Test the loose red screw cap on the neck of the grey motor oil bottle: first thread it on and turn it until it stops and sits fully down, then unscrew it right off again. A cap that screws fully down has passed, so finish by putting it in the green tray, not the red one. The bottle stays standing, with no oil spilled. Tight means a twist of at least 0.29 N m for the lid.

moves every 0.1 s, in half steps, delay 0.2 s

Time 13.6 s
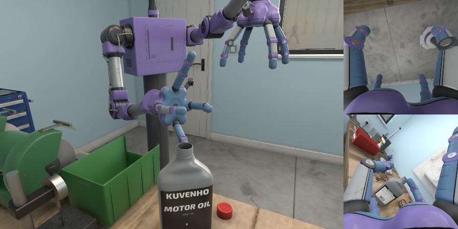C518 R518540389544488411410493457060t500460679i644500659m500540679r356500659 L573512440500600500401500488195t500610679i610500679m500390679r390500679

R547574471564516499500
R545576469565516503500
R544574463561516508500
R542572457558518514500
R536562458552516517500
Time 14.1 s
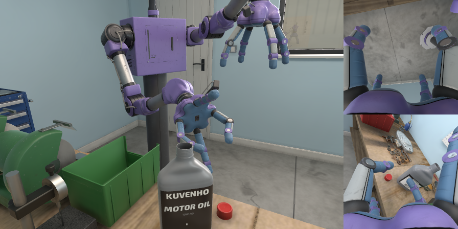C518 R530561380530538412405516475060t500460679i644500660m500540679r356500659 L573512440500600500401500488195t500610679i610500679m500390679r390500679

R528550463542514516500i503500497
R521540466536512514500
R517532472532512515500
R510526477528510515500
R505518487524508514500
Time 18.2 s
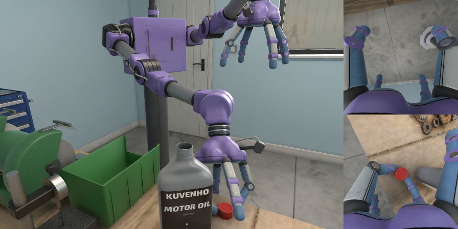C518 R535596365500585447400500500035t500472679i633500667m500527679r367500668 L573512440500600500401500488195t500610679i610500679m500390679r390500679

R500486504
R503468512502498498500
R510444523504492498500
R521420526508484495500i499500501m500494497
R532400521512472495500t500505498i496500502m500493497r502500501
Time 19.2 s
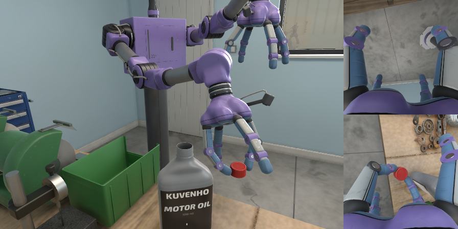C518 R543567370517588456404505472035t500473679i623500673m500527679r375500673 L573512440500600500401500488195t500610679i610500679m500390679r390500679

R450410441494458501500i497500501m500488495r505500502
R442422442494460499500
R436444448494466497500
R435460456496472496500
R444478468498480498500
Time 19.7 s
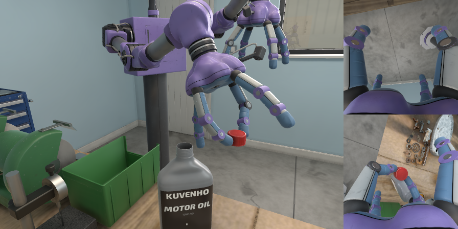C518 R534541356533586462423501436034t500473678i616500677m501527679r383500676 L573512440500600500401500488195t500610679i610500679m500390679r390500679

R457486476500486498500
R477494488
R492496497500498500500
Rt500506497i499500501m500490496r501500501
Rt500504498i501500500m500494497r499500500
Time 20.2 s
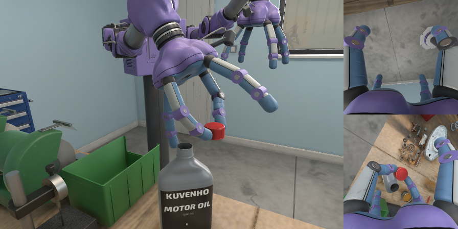C518 R521534348541585467436501423034t500473678i616500677m500527679r383500676 L573512440500600500401500488195t500610679i610500679m500390679r390500679

R498502500t500503499i505500498m500495498r495500498
R490504501i508500496r492500496
R478508502i509500495r492500496
R466514504i507500496r494500496
R460516506
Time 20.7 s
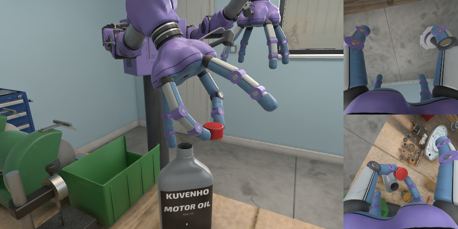C518 R521535349541585467436500423035t500472679i620500675m500527679r380500675 L573512440500600500401500488195t500610679i610500679m500390679r390500679

R460514506i503500498r497500498
R465512508t500505498i502500499
R472512505i501500500r499500500
R478510504t500504498m500495498
R486506501
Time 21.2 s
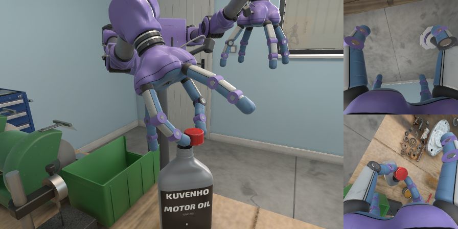C518 R511538350541585466436500423035t500472679i627500671m500527679r373500671 L573512440500600500401500488195t500610679i610500679m500390679r390500679

R490504501
hold
Ri500500499r499500499
hold
hold
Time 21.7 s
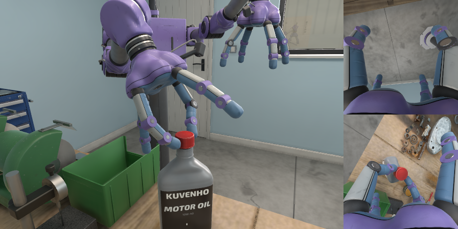C518 R507540351541585466436501423035t500472679i628500671m500527679r373500671 L573512440500600500401500488195t500610679i610500679m500390679r390500679

R500502500
R500506500
R500512500
R500512502
R500512502
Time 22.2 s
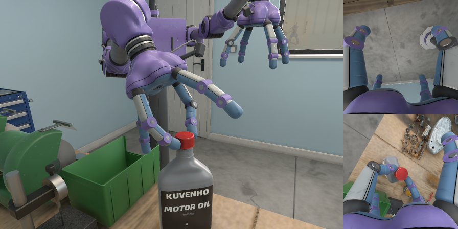C518 R507540351541585467436501423035t500472679i628500670m500527679r372500670 L573512440500600500401500488195t500610679i610500679m500390679r390500679

R500512500
R500512500
R500510500
R500508500
hold
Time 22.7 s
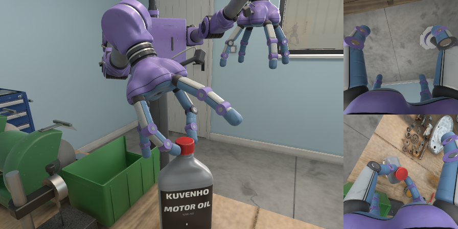C518 R507544351541585467436501423035t500472679i628500670m500527679r372500670 L573512440500600500401500488195t500610679i610500679m500390679r390500679

hold
hold
R500500502500508500500
R502502502500518500500i502500500m501496498r499500499
R502502502500528500500i503500499m500496498r498500499
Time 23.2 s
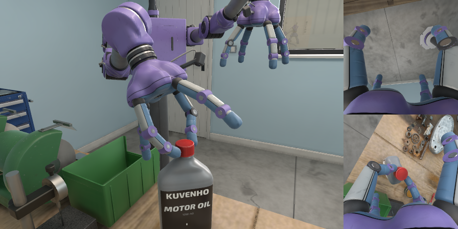C518 R507545351540585466435501424035t500472679i628500670m500527679r372500670 L573512440500600500401500488195t500610679i610500679m500390679r390500679

R502502502500534500500
R504502504500536500500m498495498r498500499
R504502504500536500500m498494498
R504502502500536500500i498500501r502500501
R504502502500534502500t500504498i497500502m498493497r503500502
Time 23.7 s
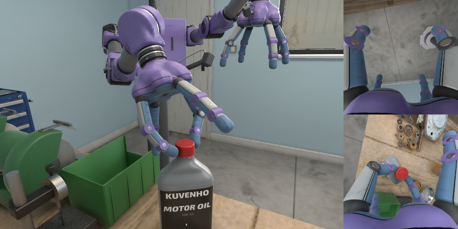C518 R508545351530585456417501445036t500473678i631500669m502528679r369500669 L573512440500600500401500488195t500610679i610500679m500390679r390500679

R502502502500534502500i495500503m497492496r505500503
R504502502498536500500t500505498i494500503r506500503
R504502502498536500500t500504498i496500502m497493497
R504502502500536502500t500505498i497500502m498493497r503500502
R504500502500536502500i498500501r502500501
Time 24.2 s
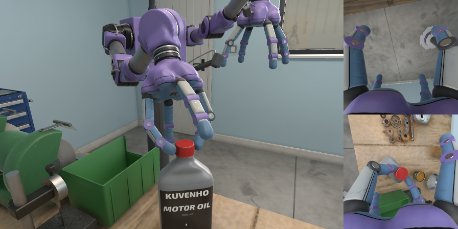C518 R508545351514585449403501475035t500473678i624500673m501527679r375500672 L573512440500600500401500488195t500610679i610500679m500390679r390500679

R504500502500536500500r502500501
R504502500500536500500i498500501m497493497r502500501
R504502500500536502500
R504500500500534502500
R504500500500532500500
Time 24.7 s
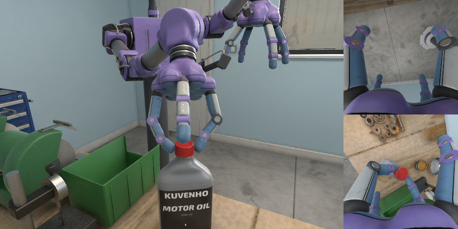C518 R508545351496585447400501508035t500473678i622500674m501527679r378500674 L573512440500600500401500488195t500610679i610500679m500390679r390500679

R502502500500522500500
hold
Rt500504499m498494498
Rt500505498i501500499m498493497r499500500
Rt500506497m497491496
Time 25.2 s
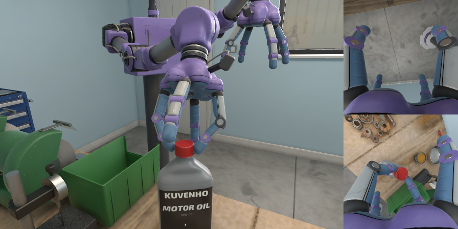C518 R509545351486585449404500528035t500473678i621500674m501527679r379500674 L573512440500600500401500488195t500610679i610500679m500390679r390500679

Rt500511495m497485493
Rt500513494i498500501m498481491r503500501
Ri496500502
Ri495500503r504500502
Ri496500502r504500502
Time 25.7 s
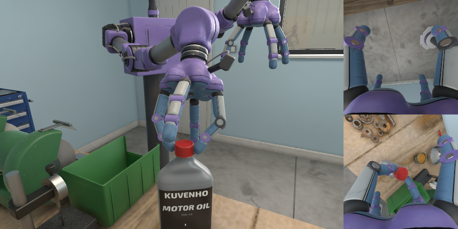C518 R509545351486585449404500527034t500473678i621500674m501526679r379500675 L573512440500600500401500488195t500610679i610500679m500390679r390500679

hold
R500500500 L502502500500500502500t500494500i494500500m500506500r506500500
R500498500 L506508497497500508500t500488500i488500500m500512500r512500500
R500494500 L514518497494502519500t500489500i488500500m500512500r512500500
R502488502t500509496i498500501m498487494r501500500 L522528496489502527500t500491500i489500500m500511500r511500500
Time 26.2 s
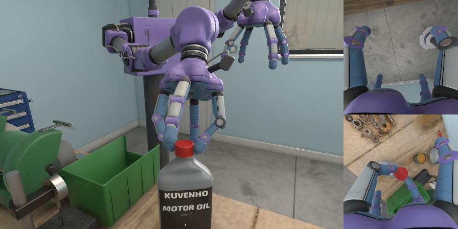C518 R509545351486585449404500527034t500473678i617500677m501526679r384500677 L573512440499600500401499488193t500606679i606500679m500394679r394500679

R502482504500498500500t500505498m498492497 L526532495485502534500t500494500i489500500m500511500r511500500
R505476506500496500500t500507497m500490496 L525536493482504540500t500495500i489500500m500511500r511500500
R505472510500492500500t500509496m503488494 L523542490478504540500t500495500i489500500m500511500r511500500
R510472515500490498500t500510495i501500500m505485493 L513554487474504539500t500493500i489500500m500511500r511500500
R512478521500488500500t500511494m504485492 L498566484470504535500t500492500i496500500m500504500r504500500
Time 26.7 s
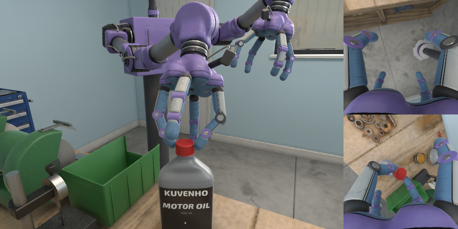C518 R509542352487585449403500525035t500473679i615500677m497527679r385500677 L578520438470595488405469492160t500592679i588500679m500412679r412500679

R517488528500484500500t500504498i502500499m500491496r498500499 L488576483467502532500t500491500i495500500m500505500r505500500
R520492534500480500500t500503500i502500499m499495498r497500499 L482580486467500528500t500491500
R517496532500484500500t500495506i530500480m499508507r469500481 L483562490472500521500t500495501i486500500m500514500r514500500
R510500517t500495505m500508507 L491530495485500512500t500498500i499500500m500501500r501500500
Rt500498504m500506506 Li498500500m500502500r502500500
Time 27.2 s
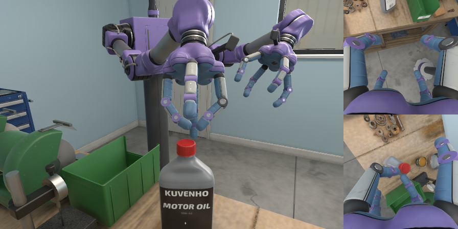C518 R514537359495585447401501511007t500484674i618500676m500510672r382500676 L575538433445575465418443508139t500580679i578500679m500422679r422500679

Rt500504501m500499502 Lt500499499i505500500m500495500r495500500
R500500500500500500500t500505500m500496500 L500500500500500500500
Rt500506500m500495500
Rt500506500m500495500
Rt500505500m500495500
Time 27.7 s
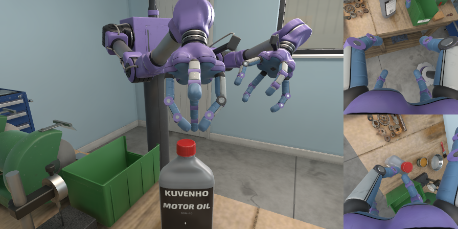C518 R514537361496585447400501509012t500484679i646500658m500516679r354500658 L575539432442572461420441510135t500578679i577500679m500423679r423500679

Rt500506500m500494500
Rt500502500m500499500
Rt500485500m500515500
Rt500477499m500527500
Rt500476500
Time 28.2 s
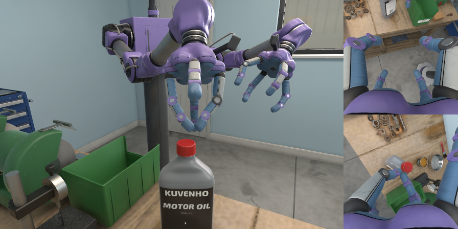C518 R514537361496585447400501509000t500490679i646500657m500510679r354500658 L575539432442572462420441510135t500578679i577500679m500423679r423500679

Rt500485500m500516500
Rt500493500
hold
hold
hold
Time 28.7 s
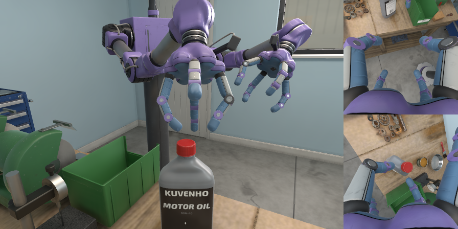C518 R514537361496585447400501509054t500463679i646500657m500537679r354500658 L575539432442572462420441510135t500578679i577500679m500423679r423500679

R493502495
R486506485
R482512478500498500500
R481518474
R485524475
R492526479
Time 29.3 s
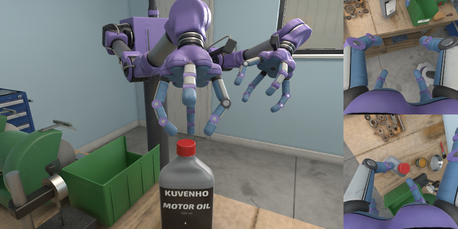C518 R512539357496585447400501508054t500463679i646500657m500537679r354500658 L575539432442572462420441510135t500578679i577500679m500423679r423500679

R496524484
R499518488
R499512492
R500508496
hold
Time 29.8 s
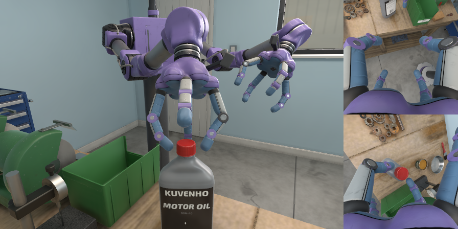C518 R510545352496585447400501508054t500463679i646500657m500537679r354500658 L575539432442572462420441510135t500578679i577500679m500423679r423500679

hold
R500500500500500502500
Rt500505500m500495500
hold
Rt500505500m500495500
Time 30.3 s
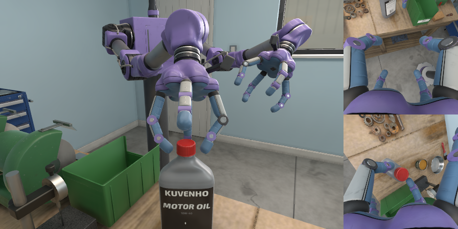C518 R510546352495585447400500508054t500463679i646500657m500537679r354500658 L575539432442572462420441510135t500578679i577500679m500423679r423500679

Rt500505500m500495500
Rt500505500m500495500
Rt500505500m500495500
Rt500505500m500495500
Rt500501499m500498499
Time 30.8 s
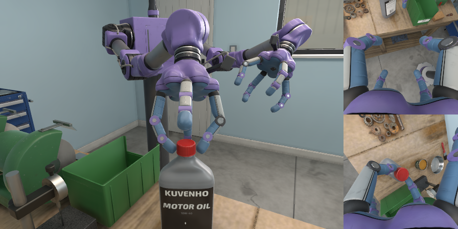C518 R510546352495585447400500508038t500472679i646500657m500529679r354500658 L575539432442572462420441510135t500578679i577500679m500423679r423500679

Rt500505497i497500503m500491495r503500502
Rt500510494i493500506m500483491r508500506
Rt500513494m500480490
Ri492500506r508500506
Rt500512494i492500506r508500506
Ri492500506r508500505
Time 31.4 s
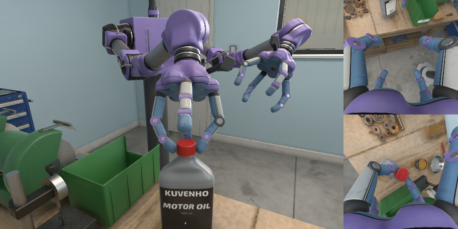C518 R510546352495585447400500508034t500474678i641500662m500527678r360500662 L575539432442572462420441510135t500578679i577500679m500423679r423500679

Ri492500505r508500505
Ri492500505r508500505
Ri492500505r507500504
Ri492500505r507500504
R504498500i492500504r507500504
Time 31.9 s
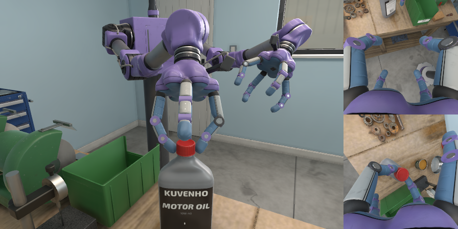C518 R509546352495585447400500508033t500474678i629500670m500527678r372500670 L575539432442572462420441510135t500578679i577500679m500423679r423500679

hold
Ri496500502r506500503
R500500500i496500502m499481491
hold
R500498500500500498500
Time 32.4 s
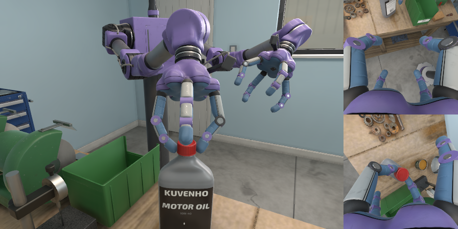C518 R510545352495585447400499508033t500474678i619500676m501527678r381500675 L575539432442572462420441510135t500578679i577500679m500423679r423500679

R500496502
R500492502500498498500
R500488500
R500486500
R500484500
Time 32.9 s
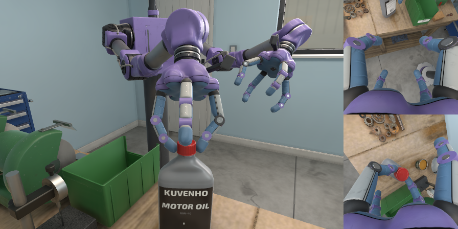C518 R510545352496585447400500508034t500474678i616500677m500527679r383500676 L575539432442572462420441510135t500578679i577500679m500423679r423500679

hold
hold
Rm504481490r501500501
R500492502
hold
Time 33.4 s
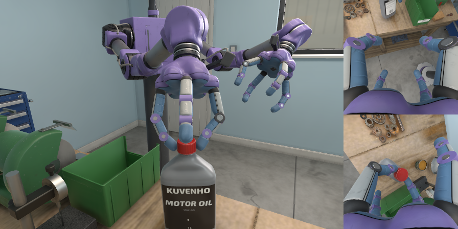C518 R510544352497585447400501508034t500474678i616500677m498527679r383500676 L575539432442572462420441510135t500578679i577500679m500423679r423500679

hold
Rt500513493m502480489
Rm502479488
Rt500514493m502478488
hold
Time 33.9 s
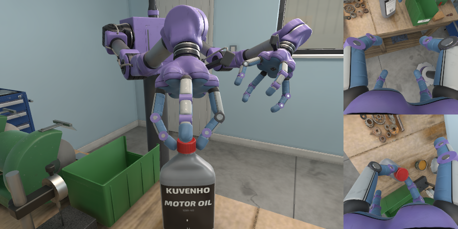C518 R510544352497585447400501508034t500474678i616500677m499527679r384500677 L575539432442572462420441510135t500578679i577500679m500423679r423500679

hold
L496512500494500505500
R502494500 L494526501487502509500
R502488502 L490542503479502512500
R502482504498498500500 L488546501475500515500
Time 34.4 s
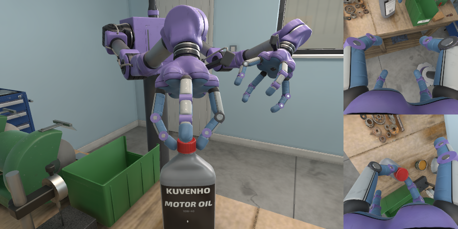C518 R510544352497585447400501508033t500474678i616500677m499527679r384500677 L574540432442571460420440511135t500578679i577500679m500423679r423500679

R503472510498494500500 L484554500474498517500
R505472512500492500500 L481556496472496517500
R508472515500490500500 L477558494472492519500
R512476521500486500500 L475556491472490519500
R517480528500482500500 L475556491472488519500
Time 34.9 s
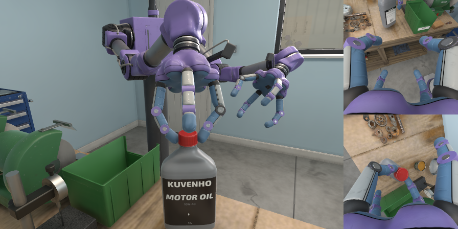C518 R511540353498585447400501504033t500474678i616500677m499527679r384500677 L571553431434552447429435525135t500578679i577500679m500423679r423500679

R520484534500480500500 L477554490474488517500
R523488544500478500500 L479548492478488516500
R527492549500476500500 L479542494479488514500
R530496553500474500500 L483536496483488512500
R534496559502474500500 L488526497489490507500
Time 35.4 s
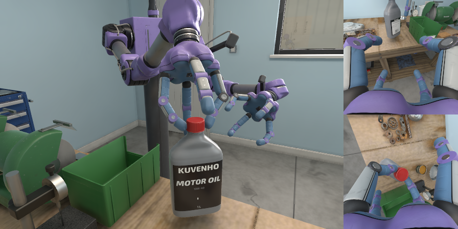C518 R516536361507584447401501487033t500474678i616500677m499527679r384500677 L564566428433526430437431535135t500578679i577500679m500423679r423500679

R537496563502474500500 L494514499494494503500
R539496566500472500500
R539496566500472500500
R539496566502472500500
R539496562502474500500
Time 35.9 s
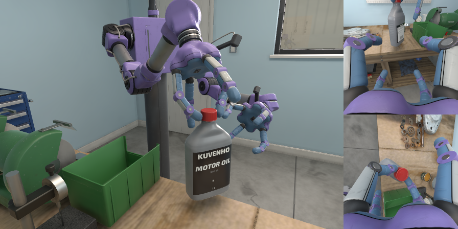C518 R525536377520584450407500463033t500474678i616500677m499527679r384500677 L562571427437516424438430537135t500578679i577500679m500423679r423500679

R536496561502474500500
R534496555502474500500
R529496549502474500500
R524496542502476500500m504478488
R522496534500480500500
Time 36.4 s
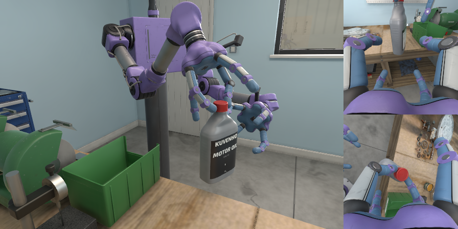C518 R535536394532584457419500441033t500474678i616500677m499527679r384500677 L562571427437516424438430537135t500578679i577500679m500423679r423500679

R517496526500482500500
R512496523502484500500
R508494515502488500500
R505494512500492500500
R505496508500494500500
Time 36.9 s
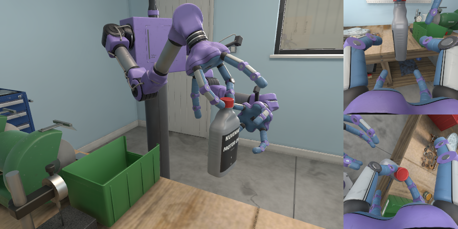C518 R541536403539585464431500427033t500474678i616500677m501527679r384500677 L562571427437516424438430537135t500578679i577500679m500423679r423500679

hold
hold
Rm501478488
hold
hold
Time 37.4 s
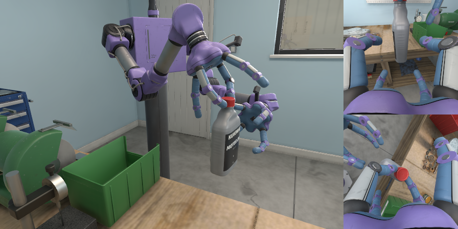C518 R542536404540585466435500424033t500474678i616500677m501527679r384500677 L562571427437516424438430536135t500578679i577500679m500423679r423500679

hold
L489502487
L477506472
L466508459
L461510454500500500500
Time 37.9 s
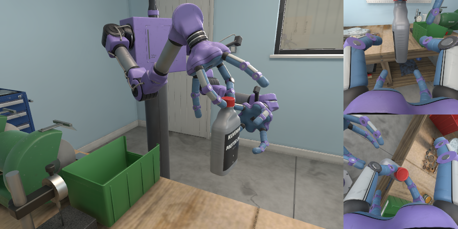C518 R542536404540585466435500424033t500474678i616500677m500527679r384500677 L561572426437516424438430536135t500578679i577500679m500423679r423500679

L456510448
L459510450500500500500t500494500i494500500m500505500r506500500
L466508459t500488500i488500500m500512500r512500500
L475506468t500488500
L482504480t500488500i488500500m500512500r512500500
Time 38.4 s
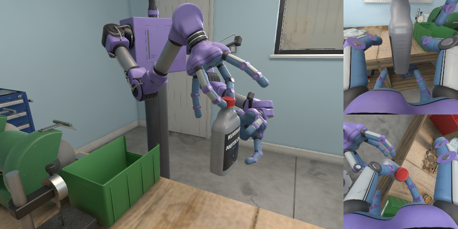C518 R542536404540585466435500424033t500474678i616500677m500527679r384500677 L551574413436515424439430537134t500577679i576500679m500423679r424500679

L489502487t500498500i497500500m500503500r503500500
R498494502 L495502494t500493499i489500498m500510498r511500498
Lt500498500i496500499m500504499r504500499
L500500500t500492499i489500498m500511498r511500498
Lt500499500i498500500m500502500r502500500
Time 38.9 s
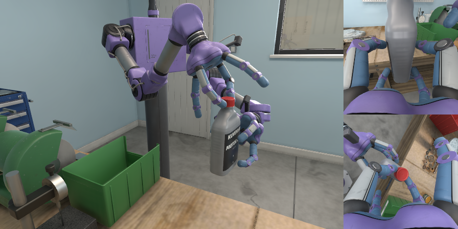C518 R542536404540585466435500424033t500474678i616500677m500527679r384500677 L546575408436515424439430537106t500563679i562500679m500437679r438500679

Lt500494499i492500499m500508499r508500499
Lt500497500i497500501m500503501r503500501
Lt500497501
Lt500497501i503500501m500502501r497500501
Lt500496501m500504501
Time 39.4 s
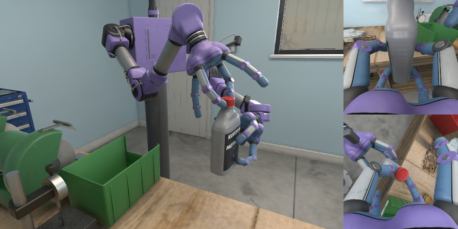C518 R542536404540585466435500424033t500474678i616500677m500527679r384500677 L546575408437516424439430537088t500555678i553500678m500447678r447500678

Lt500495500
Lt500500499m500505500
Lt500495499i492500499m500507498r508500499
Lt500489497i484500496m500515495r516500496
Lt500484495i478500494m500519493r522500494
